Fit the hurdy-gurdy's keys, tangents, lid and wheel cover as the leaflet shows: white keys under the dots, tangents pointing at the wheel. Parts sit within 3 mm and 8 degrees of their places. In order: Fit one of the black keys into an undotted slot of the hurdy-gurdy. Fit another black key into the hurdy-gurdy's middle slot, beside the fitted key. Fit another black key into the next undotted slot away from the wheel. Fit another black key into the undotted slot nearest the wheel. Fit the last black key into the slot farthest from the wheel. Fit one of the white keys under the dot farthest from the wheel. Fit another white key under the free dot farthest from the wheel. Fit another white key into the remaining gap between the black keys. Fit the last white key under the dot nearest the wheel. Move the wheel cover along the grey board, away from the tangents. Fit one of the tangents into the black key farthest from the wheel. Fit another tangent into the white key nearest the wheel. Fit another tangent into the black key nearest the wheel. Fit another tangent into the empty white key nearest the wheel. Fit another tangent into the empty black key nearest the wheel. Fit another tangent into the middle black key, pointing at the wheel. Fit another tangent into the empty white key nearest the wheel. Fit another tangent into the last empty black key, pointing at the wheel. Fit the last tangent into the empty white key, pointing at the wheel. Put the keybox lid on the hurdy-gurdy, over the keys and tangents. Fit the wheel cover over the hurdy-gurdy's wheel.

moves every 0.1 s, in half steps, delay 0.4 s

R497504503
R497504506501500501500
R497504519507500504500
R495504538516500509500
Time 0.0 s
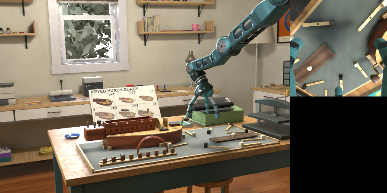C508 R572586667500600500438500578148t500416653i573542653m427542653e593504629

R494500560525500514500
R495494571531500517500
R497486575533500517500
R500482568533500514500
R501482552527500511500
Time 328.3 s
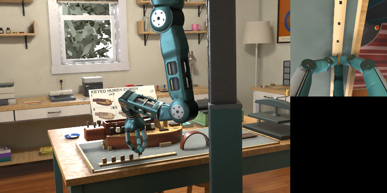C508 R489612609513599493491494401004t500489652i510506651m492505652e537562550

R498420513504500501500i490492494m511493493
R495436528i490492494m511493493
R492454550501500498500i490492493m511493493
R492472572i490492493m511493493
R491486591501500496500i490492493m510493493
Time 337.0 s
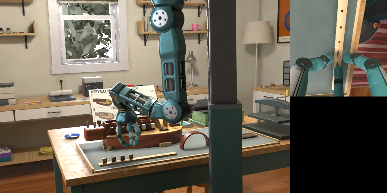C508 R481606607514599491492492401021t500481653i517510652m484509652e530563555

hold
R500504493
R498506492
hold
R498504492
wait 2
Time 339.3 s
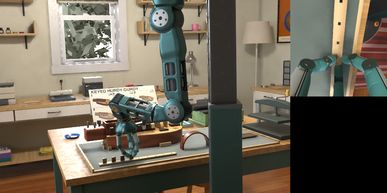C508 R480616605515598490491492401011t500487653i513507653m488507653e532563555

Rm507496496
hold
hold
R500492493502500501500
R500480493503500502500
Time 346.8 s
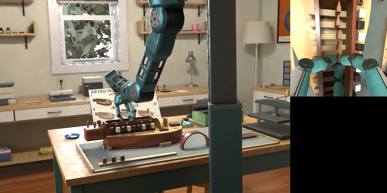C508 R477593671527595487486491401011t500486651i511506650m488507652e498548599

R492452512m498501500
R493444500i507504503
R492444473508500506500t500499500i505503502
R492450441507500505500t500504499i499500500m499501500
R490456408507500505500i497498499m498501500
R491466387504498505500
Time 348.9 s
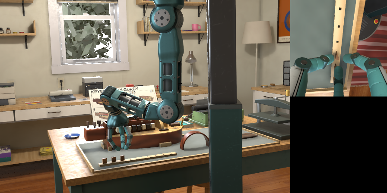C508 R471608603515599491492492401021t500481652i517510652m484509652e525563559

hold
R498504492
hold
R498504492
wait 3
R500522493500502500500
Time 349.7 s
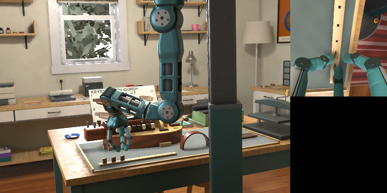C508 R471609602514599491492492401021t500481652i517510652m484509652e525563558

R498538492
R500538493
R500528493
R500518493
Rm499500501
hold
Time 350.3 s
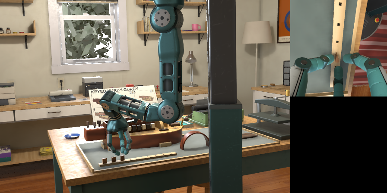C508 R471612602514599491492492401021t500481652i517510652m484509652e525563558

R499504494501500498500t500502500i498499500m499500501
Rt500504500i496498500m502499501
Rm502499501
Rt500504500i496498500m503499501
Rt500504500i496498500m503498500
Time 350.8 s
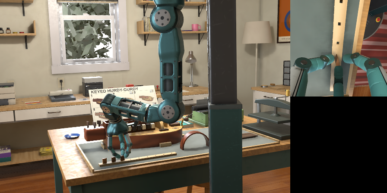C508 R471616602514599490492492401020t500481652i517510652m486508652e526563558

Rt500504500i496498500
Rt500500499i498499499m503498499
R502502494t500503498i495497496m507496496
Rt500505497i493496495m509495494
Rm508495495
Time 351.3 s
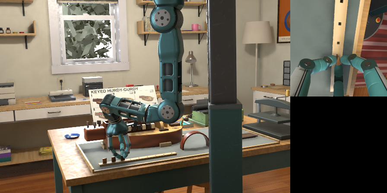C508 R471616602515599491492492401010t500487652i512507652m489506653e525563558

Rt500506498
hold
hold
R500490493t500505497i494496497
R500478493502500504500i494496497
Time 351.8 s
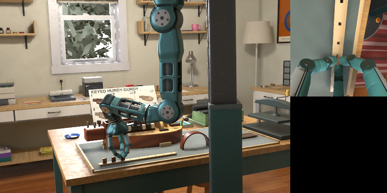C508 R471616602515598491492492401005t500488651i509505651m491505651e525563558

R501470491508500513500
R504464491514500519500
R504446491514500519500
R501426491511500515500
R501414496509500511500t500506497i494496497m508495496
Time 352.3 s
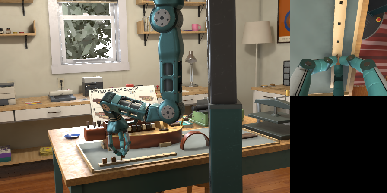C508 R471613602512599492492493401005t500488651i509505651m491505651e526563558

R501412503507502507500t500507497i493495496m509494495
R499424519506502502500t500508496i491494495m510493494
R498440538505502496500i491493494m511493493
R497458557503502492500i491493494m511493493
R498474574502504489500t500505497i495496497m506495496
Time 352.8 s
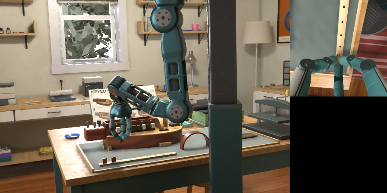C508 R471594602497600503492503400005t500488651i509505651m491505651e533562556

R499490597501504484500i496496497m506495496
R499498614496504481500t500507497i494495497m508494496
R498500623493506478500t500508496i492494495m509493494
R498502623489506478500t500509496i491493495m511492493
R498500623489504480500i491493495m510492493
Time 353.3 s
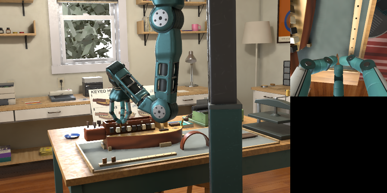C508 R471581618502600506489506401005t500488651i509505651m491505651e519563562

R498492623492502487500i491493494m510493493
R499488607497500493500i491493494m510492493
R500492585i492493494m510492493
R498504552504500501500i492493494m510492493
R496512527i492493494m510492493
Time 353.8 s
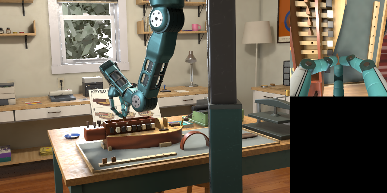C508 R470580652521598495486498401004t500489651i509505651m492505651e500555584

R493516510505500503500i492493495m510492494
R493512507503500502500t500506497i496495497m506495496
R493498507505500503500i496495497m506495496
Ri496495497m506495496
Ri496494497m506494496
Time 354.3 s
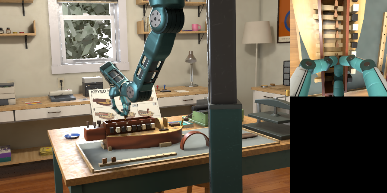C508 R471583669525596492485495401004t500489651i509505651m492505651e495547598

Ri496494497m506494496
Ri496494497m506494496
Ri496494497m506494496
Ri496494497m506495496
R494470513i496494497m506495496
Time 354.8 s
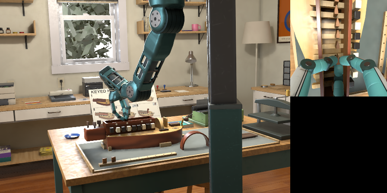C508 R471588668528595488485492401005t500489651i509505651m491505652e494547599

R494468513i496494497m506495496
Ri496494497m506495496
Ri496494498m506495496
Ri496494498m506495496
R493476510i496494497m506495496
R492488512511500505500i496494497m506495496
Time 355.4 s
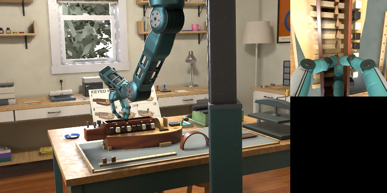C508 R471588669528595488485492401005t500489651i509505651m491505652e494546599

R492492512i496494497m506495496
R490484510i496494497m506495496
Ri496494497m506495496
Ri496494497m506495496
Ri496494497m506495496
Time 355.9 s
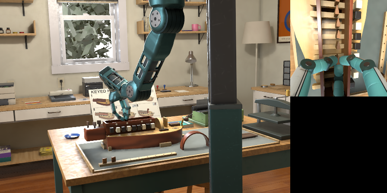C508 R471590669528595488485492401005t500489651i509505651m491505652e494546599

Ri496494497m506495496
R491470513i496494497m506495497
R489472512i496494497m506495497
R490472510i496494497m506495496
R490474510i496494497m506495496
R491476513i496494497m506495496
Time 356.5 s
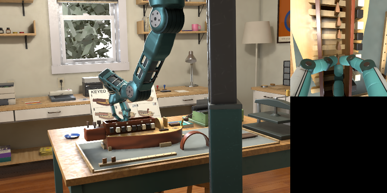C508 R471592669529595488485492401005t500489651i509505651m491505652e494547599

R491476513i496494497m505495496
Rt500507496i496494497m505495496
Ri496494497m505495496
Ri496494497m505495497
Ri496493497m506495497
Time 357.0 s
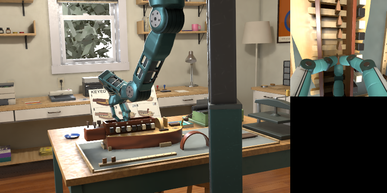C508 R471593669529595488485492401005t500489651i509505651m491505652e494547599

Rt500504498i498496498m503497498
Rt500501500i500499500m501499500
R490466510t500499500i501500500m499500500
Rt500498500i501501500m499501500
Rt500498499i502501500m498501499
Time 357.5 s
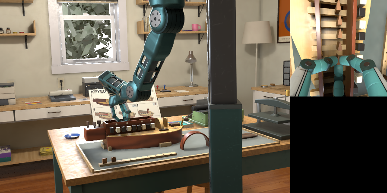C508 R471594668529595488485492401005t500489651i509505651m491505652e494547599

Rt500498500i503501500
R491466513t500498500
Ri503502501
Rt500498500i504502501
hold
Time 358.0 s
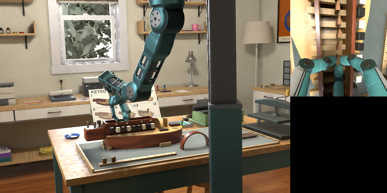C508 R471594668529595488485492401008t500487651i510506651m489506652e494547598

Rt500498501
hold
Rt500496501i505503502m498501500
R492458512512500508500t500496501
R493446507t500496501i506503502
R492442490510500507500t500500501
R491446467508500506500t500502500m499501500
R486454439508498506500t500501500i501500500m498501501
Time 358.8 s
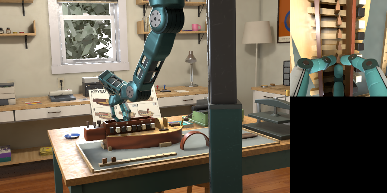C508 R471593668529595488485492401011t500485651i512507651m488507651e494547598

R484460414505498506500t500499500i499500500m498501501
R484470399t500498501m498501501
R486482393502498508500
R485494392502498511500
R485508392502498511500
